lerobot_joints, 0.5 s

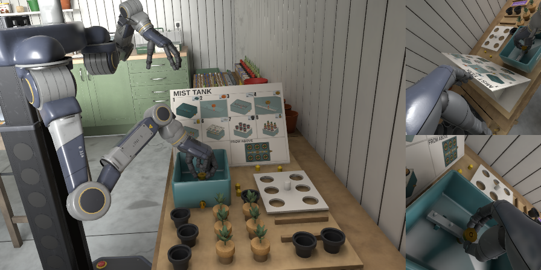R joints 46 29 -85 115 5 -88 45, 435 -88 68, 0 1 -100, 100 4 0, 22, tips 15 28 124, 23 65 125, 6 65 125, -10 42 56, -22 42 51. L joints 87 95 -36 130 114 -93 29, 300 226 362, 0 0 -100, -92 40 0, 96, tips 15 12 123, 21 -106 124, 4 -106 125, -13 -107 122, -28 -104 102. Torso joints 561. Base. Camera 477 -1002 560, -3 93 -37, 100 1 -6
{"right_j1.pos": 46.5, "right_j2.pos": 29.0, "right_j3.pos": -85.3, "right_j4.pos": 114.9, "right_j5.pos": 4.6, "right_j6.pos": -87.9, "right_j7.pos": 45.0, "right_grip.pos": 23, "right_thumb_x.pos": 14.6, "right_thumb_y.pos": 27.7, "right_thumb_z.pos": 124.1, "right_index_x.pos": 23.4, "right_index_y.pos": 65.0, "right_index_z.pos": 125.1, "right_middle_x.pos": 6.5, "right_middle_y.pos": 64.7, "right_middle_z.pos": 125.1, "right_ring_x.pos": -9.8, "right_ring_y.pos": 41.9, "right_ring_z.pos": 56.1, "right_little_x.pos": -22.0, "right_little_y.pos": 41.6, "right_little_z.pos": 50.8, "left_j1.pos": 87.1, "left_j2.pos": 94.5, "left_j3.pos": -35.8, "left_j4.pos": 129.5, "left_j5.pos": 113.8, "left_j6.pos": -93.4, "left_j7.pos": 29.1, "left_grip.pos": 100, "left_thumb_x.pos": 15.0, "left_thumb_y.pos": 12.0, "left_thumb_z.pos": 123.1, "left_index_x.pos": 21.1, "left_index_y.pos": -105.7, "left_index_z.pos": 124.2, "left_middle_x.pos": 4.0, "left_middle_y.pos": -106.2, "left_middle_z.pos": 125.3, "left_ring_x.pos": -12.5, "left_ring_y.pos": -106.9, "left_ring_z.pos": 121.5, "left_little_x.pos": -28.1, "left_little_y.pos": -104.4, "left_little_z.pos": 102.2, "t1.pos": 560.8, "forward.pos": 0.0, "left.pos": 0.0, "turn_left.pos": 0.0}

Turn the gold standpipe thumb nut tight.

{"right_j1.pos": 49.4, "right_j2.pos": 30.0, "right_j3.pos": -86.6, "right_j4.pos": 115.2, "right_j5.pos": 8.7, "right_j6.pos": -84.6, "right_j7.pos": 38.4, "right_grip.pos": 27, "right_thumb_x.pos": 14.6, "right_thumb_y.pos": 25.3, "right_thumb_z.pos": 124.4, "right_index_x.pos": 23.6, "right_index_y.pos": 67.5, "right_index_z.pos": 125.0, "right_middle_x.pos": 6.4, "right_middle_y.pos": 67.2, "right_middle_z.pos": 125.1, "right_ring_x.pos": -9.9, "right_ring_y.pos": 41.7, "right_ring_z.pos": 56.6, "right_little_x.pos": -21.5, "right_little_y.pos": 41.2, "right_little_z.pos": 51.3, "left_j1.pos": 87.1, "left_j2.pos": 94.4, "left_j3.pos": -35.8, "left_j4.pos": 129.5, "left_j5.pos": 113.8, "left_j6.pos": -93.4, "left_j7.pos": 29.0, "left_grip.pos": 100, "left_thumb_x.pos": 15.0, "left_thumb_y.pos": 12.0, "left_thumb_z.pos": 123.1, "left_index_x.pos": 21.1, "left_index_y.pos": -105.7, "left_index_z.pos": 124.2, "left_middle_x.pos": 4.0, "left_middle_y.pos": -106.2, "left_middle_z.pos": 125.3, "left_ring_x.pos": -12.5, "left_ring_y.pos": -106.9, "left_ring_z.pos": 121.5, "left_little_x.pos": -28.1, "left_little_y.pos": -104.4, "left_little_z.pos": 102.2, "t1.pos": 560.8, "forward.pos": 0.0, "left.pos": 0.0, "turn_left.pos": 0.0}
